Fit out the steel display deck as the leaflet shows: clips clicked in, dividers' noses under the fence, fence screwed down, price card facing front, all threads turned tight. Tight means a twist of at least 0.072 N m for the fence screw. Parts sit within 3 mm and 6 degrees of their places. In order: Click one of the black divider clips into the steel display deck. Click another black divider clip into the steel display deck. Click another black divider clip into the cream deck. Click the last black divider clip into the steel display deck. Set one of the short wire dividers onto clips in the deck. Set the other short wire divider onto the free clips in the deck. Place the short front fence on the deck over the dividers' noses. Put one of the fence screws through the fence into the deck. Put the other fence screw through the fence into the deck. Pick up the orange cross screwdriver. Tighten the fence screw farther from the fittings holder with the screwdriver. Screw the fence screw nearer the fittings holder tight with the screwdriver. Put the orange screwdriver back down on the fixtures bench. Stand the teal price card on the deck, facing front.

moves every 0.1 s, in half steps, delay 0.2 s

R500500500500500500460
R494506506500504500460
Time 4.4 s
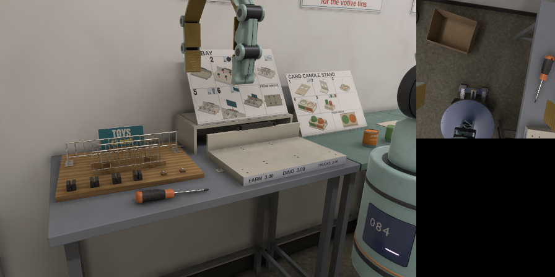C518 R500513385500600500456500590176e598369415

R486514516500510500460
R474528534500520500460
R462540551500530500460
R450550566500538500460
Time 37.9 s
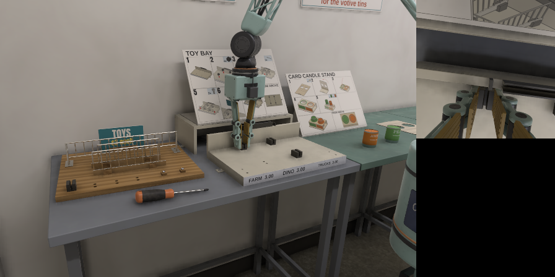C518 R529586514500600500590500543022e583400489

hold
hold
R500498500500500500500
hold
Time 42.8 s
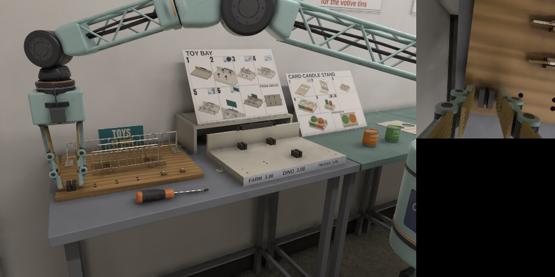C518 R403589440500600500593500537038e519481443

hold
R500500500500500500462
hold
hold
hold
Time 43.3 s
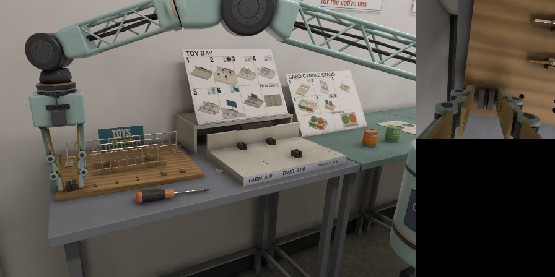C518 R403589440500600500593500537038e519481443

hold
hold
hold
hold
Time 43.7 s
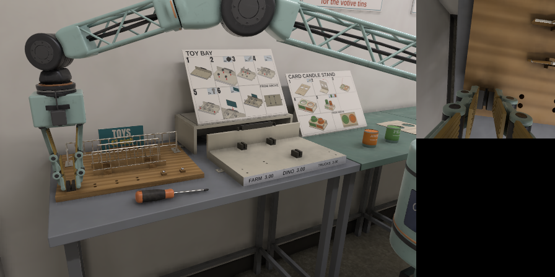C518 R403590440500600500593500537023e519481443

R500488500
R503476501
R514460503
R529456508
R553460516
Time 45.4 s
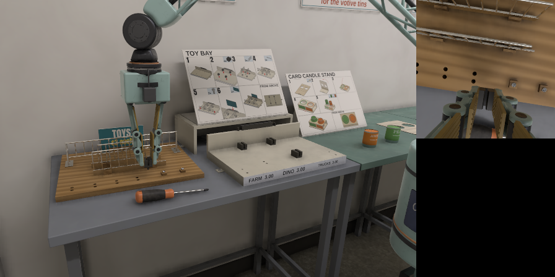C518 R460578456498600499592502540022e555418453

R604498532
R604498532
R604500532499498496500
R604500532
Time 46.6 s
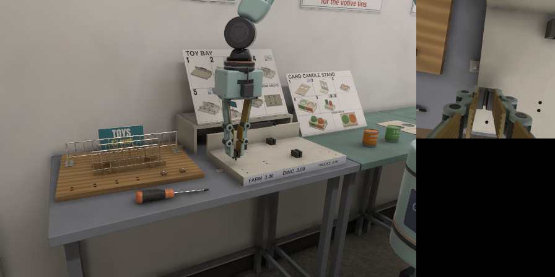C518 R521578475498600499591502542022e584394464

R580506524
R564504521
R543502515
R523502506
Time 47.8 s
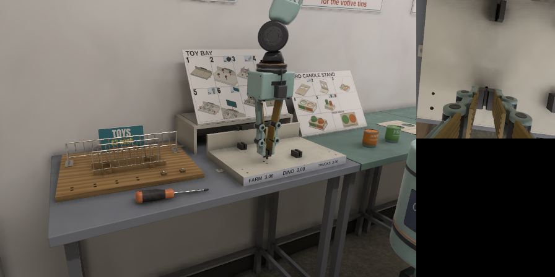C518 R545580482500600500590500543022e592389469

R500522500
R500524500
R500526500
R500532500
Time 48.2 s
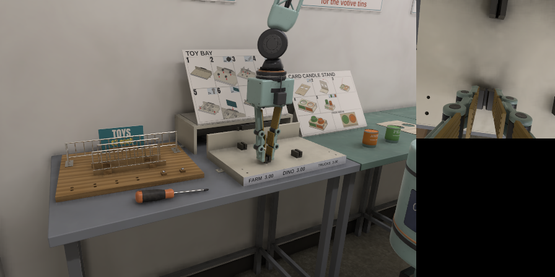C518 R544586482500600500590500543023e587392470

R500534500500498500500
R500530500
R500516500
R500500500
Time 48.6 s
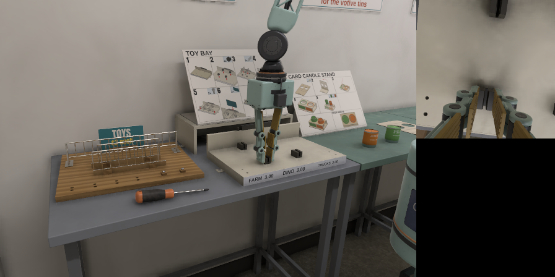C518 R545586482500600500590500543022e587392470

R500496500
hold
hold
R500496500500500500515
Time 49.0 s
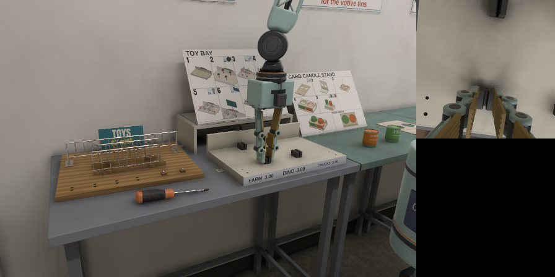C518 R545586482500600500590500544022e588392470

hold
hold
hold
hold
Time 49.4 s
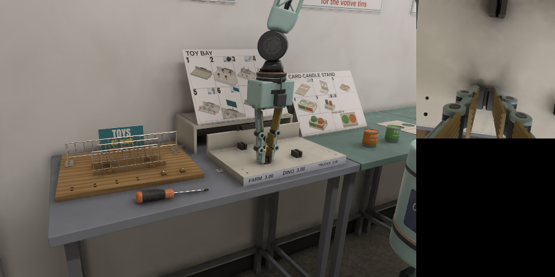C518 R545586482500600500590500543026e588392470

hold
hold
hold
R500490500
R497476499500498500500
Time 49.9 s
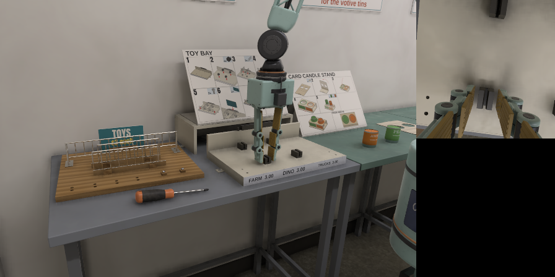C518 R545586482500600500590500543038e588392470

R484462498500494500500
R469456496500488500500
R442460495500478500500
R419470493500470500500
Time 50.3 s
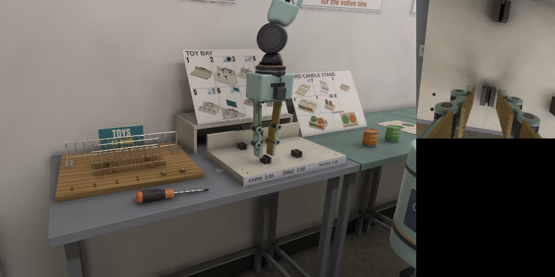C518 R543580482499600500589501546038e591389469

R399480492500464500500
R394482488500462500484
R393484489500460500500
R393488489499460503500
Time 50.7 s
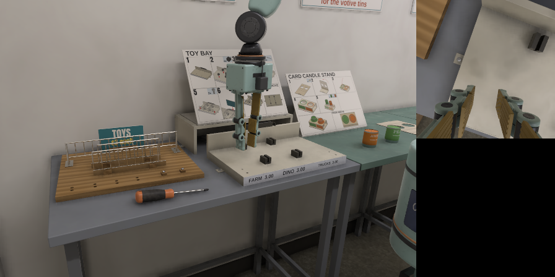C518 R523573480501600500574499567038e588391465

R391492490498462504500
R394492490498462504500
R394492490501460504500
R393492489501460504500
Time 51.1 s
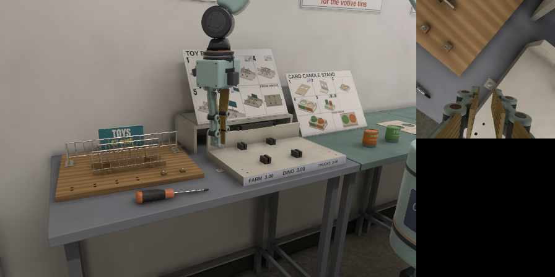C518 R503571478502600500555499583022e580397464

R393492489501462504500
R393494489499462506500
R394494488499460506500
R394492490499460506500
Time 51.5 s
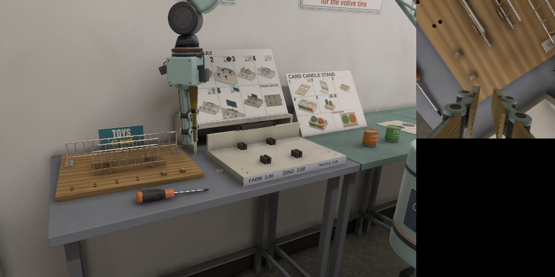C518 R481569476502600500529499596022e569405463

R396496491499460503500
R404498491501462504500
R408502491501462504500
R411500491499462506500
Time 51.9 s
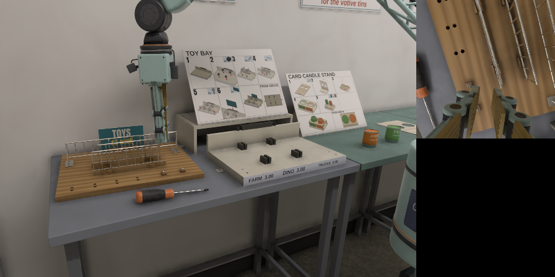C518 R457567473502600500497500600022e554419461

R414504492499462506500
R421504492499464506500
R439502494501472504500
R460502497501484504500
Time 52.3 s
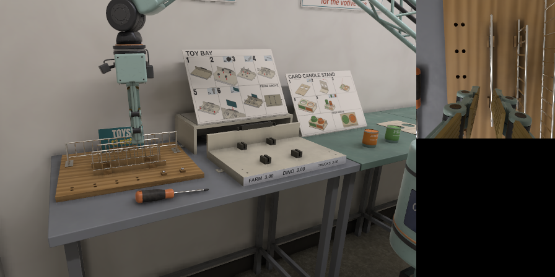C518 R440567471502600499470501595022e544431460

R482500498501492504500
R493502500
hold
R501500502
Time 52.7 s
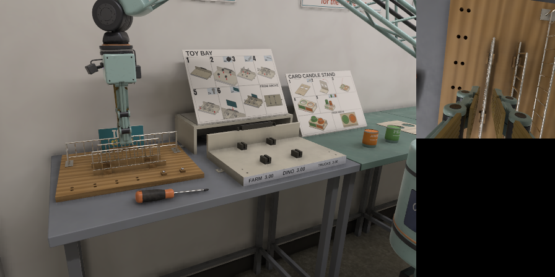C518 R434567471501600500462500593022e541436460

R501504502
R500530500
R498558501
R498558501
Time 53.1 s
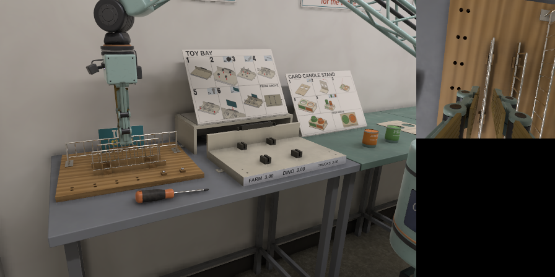C518 R434568471500600500462500593022e542435460

R501534502
R502510499499500503500
R500504500
R500500500
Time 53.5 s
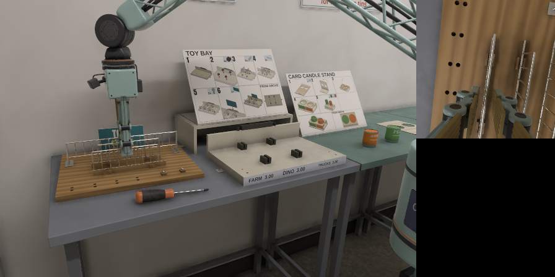C518 R434578471500600500462500593022e539439460

R500500500500500500478
hold
hold
hold
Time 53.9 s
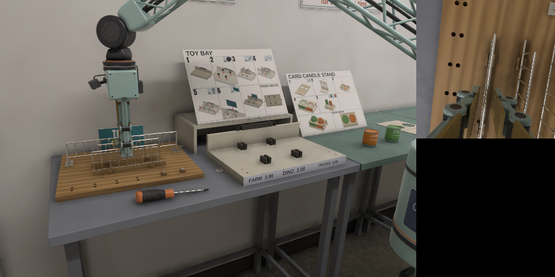C518 R434578471499600500462500593010e539439461

hold
hold
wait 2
R500488500
R501474502
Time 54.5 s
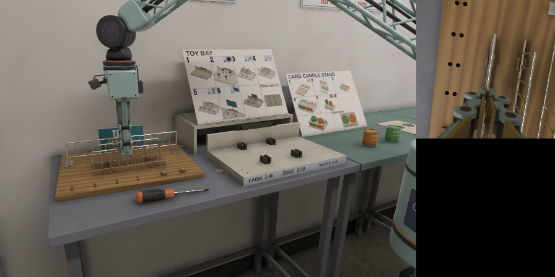C518 R434578471499600500462500593002e539439461

R509456503500504500500
R524446508500508500500
R553452516499516498500
R582468523499524498500
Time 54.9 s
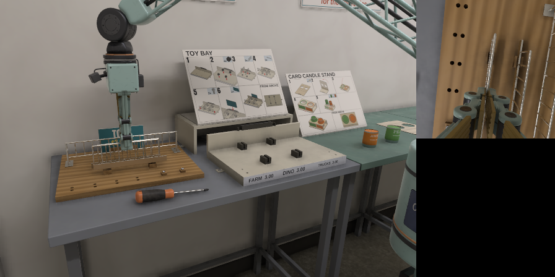C518 R435572471499600500464500593002e541436461

R601484530499530498500
R609484532501532497500
R612488532499532496500
R613492527500532493500
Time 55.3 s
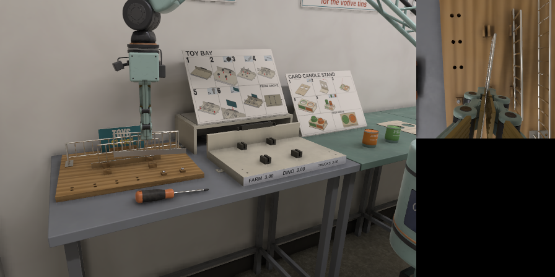C518 R456566477497600500485500599002e556417464

R614494521500534493500
R615496519500534493500
R615496516498532494500
R614498514498532494500
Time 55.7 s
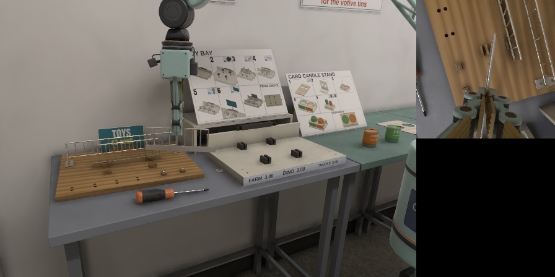C518 R479565482497600500509500600002e570404466

R617498515499534496500
R615498516501534494500
R616498513501532494500
R614498514500532493500
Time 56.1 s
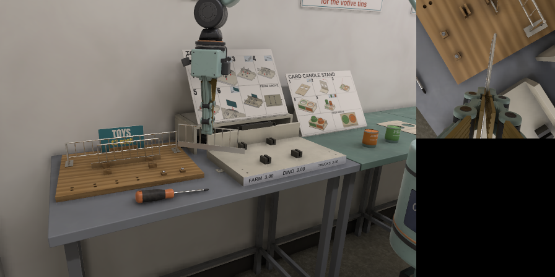C518 R503564485497600500533501595002e585394467

R616498513498534494500
R614498514498534494500
R610498522499532496500
R602500529499532496500
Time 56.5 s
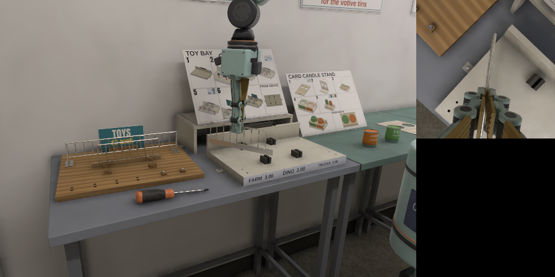C518 R527564488498600499554502584002e598386469

R593502540499534496500
R582504549501534494500
R576506555500534493500
R573506557501534494500
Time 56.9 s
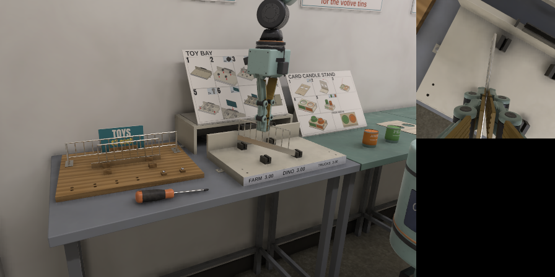C518 R547564496497600499573502569002e609381473

R570506557502532496500
R565504553502528496500
R551504541502522496500
R531502530502516496500
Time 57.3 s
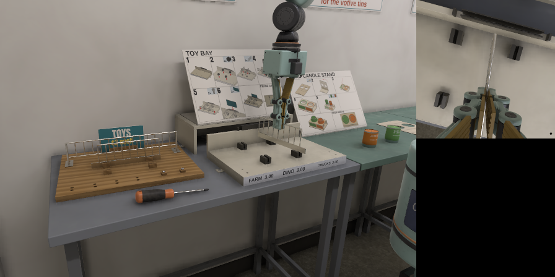C518 R562566507498600499587502550002e616379479

R513500513
R503500505
hold
hold
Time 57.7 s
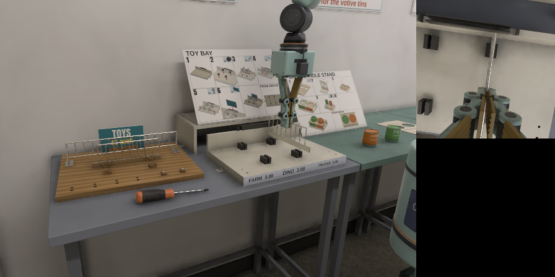C518 R567566511499600499590501544002e618379481

R498508504
R497516507
R497522507
R499518503
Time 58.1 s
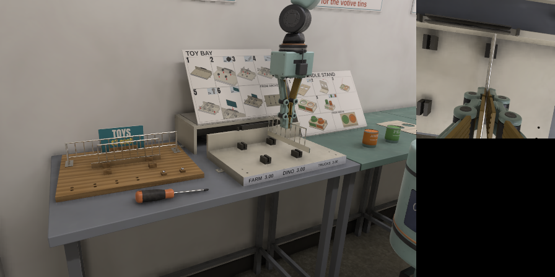C518 R566567511500600500590500544002e617379481

R500516500
R500516500
R500516500
R500514500
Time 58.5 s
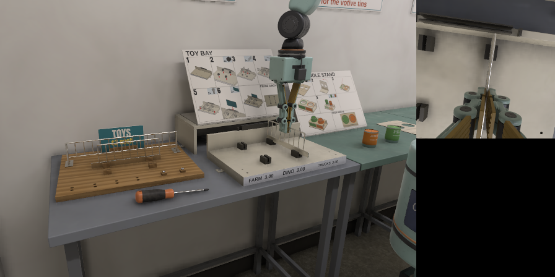C518 R566572512500600500590500544002e612382484

R500508500
hold
hold
R500506500500500500516
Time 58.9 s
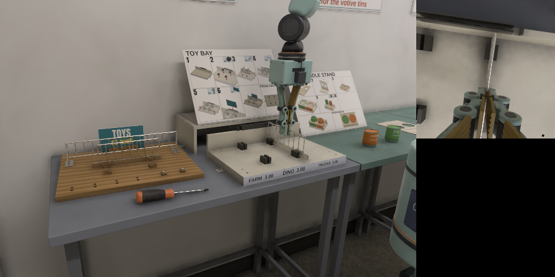C518 R566573511500600500590500544002e611382485

hold
hold
hold
hold
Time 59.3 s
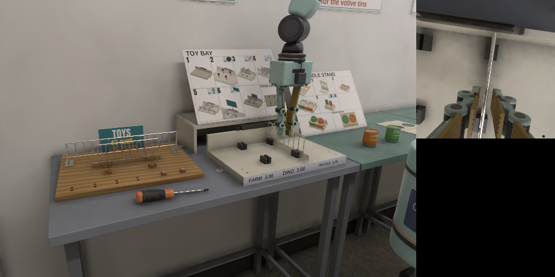C518 R566574511500600500590500544022e611383485

R498500501
hold
hold
hold
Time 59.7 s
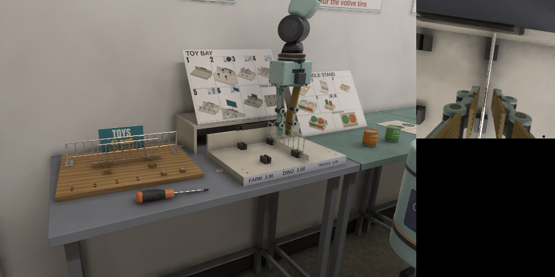C518 R566574512500600500590500544022e610383485

hold
R500488500
R500474500
R497454499500502500500
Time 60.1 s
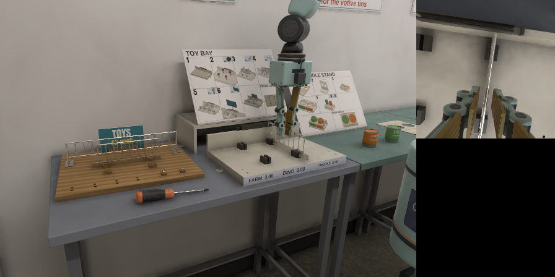C518 R566573512500600500590500544022e611383485

R489442498500504500500
R467446493500512500500
R439462487499520498500
R409482485499528498500
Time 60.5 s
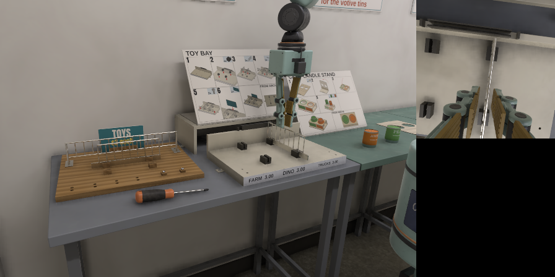C518 R565564511499600500591501542022e617379481

R393494482499534498500
R386500479498538501500
R383502478499538503500
R385502477499538503500
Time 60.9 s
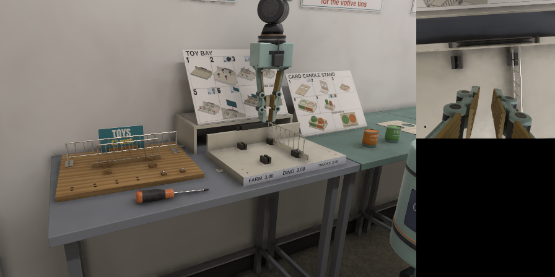C518 R546560508501600500598499522022e612380477

R385504477498538504500
R385508477499538506500
R386508479499538506500
R385508477501538504500
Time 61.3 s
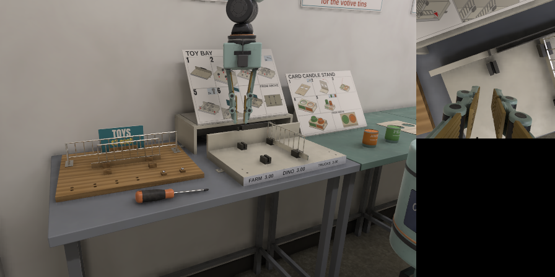C518 R519560503502600500600498490022e594389476

R383508478501536504500
R385508477499536506500
R386510479499538506500
R384510480499538506500
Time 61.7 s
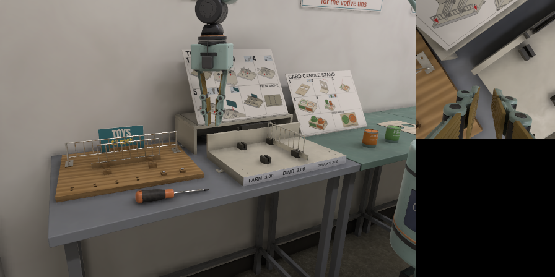C518 R499561499502600500595498468022e583396474

R385508477501538504500
R389510479501538504500
R390512478501538504500
R396514479501538504500
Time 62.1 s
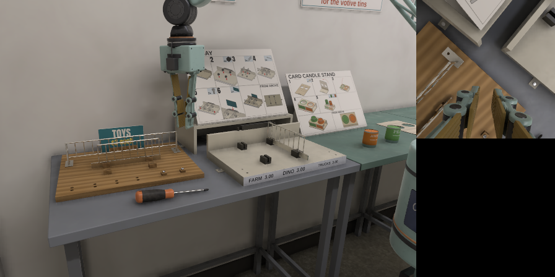C518 R473562494502600500580498440022e565410472

R400514482499538506500
R405514483499536506500
R408514483501536504500
R410516482501536504500
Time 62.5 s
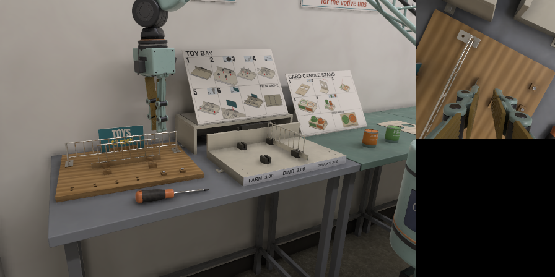C518 R452564490502600500561499421022e552423471

R415516483501534504500
R435512488501526504500
R457508492501518504500
R479504497
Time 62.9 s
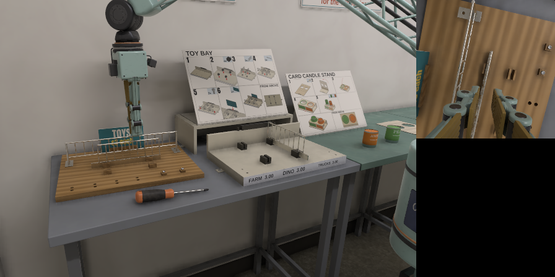C518 R437566487502600500543499410022e544434469

hold
hold
R500500500499500503500
R500506500
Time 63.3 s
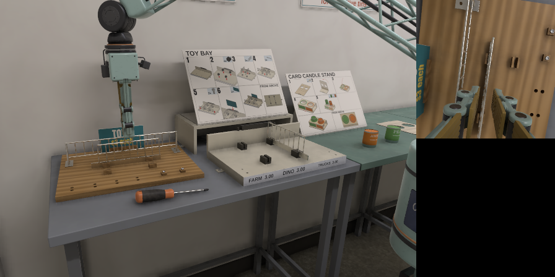C518 R433567486501600500538500407022e540439469

R501532502
R501558502
R500558500
R502534499501500502500
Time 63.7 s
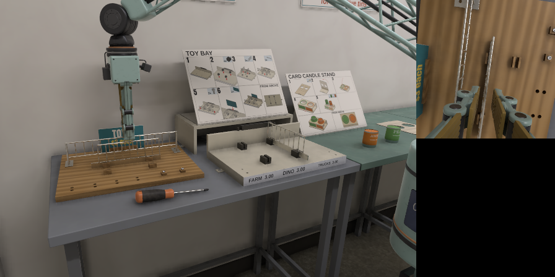C518 R433573487500600500538500407022e539441469

R500510500
hold
hold
R500498500500500500478
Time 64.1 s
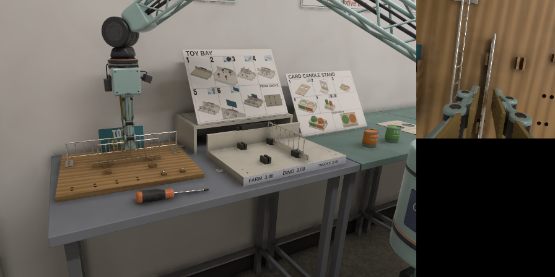C518 R433578487499600500538500407022e538442469

R500500500
hold
hold
hold
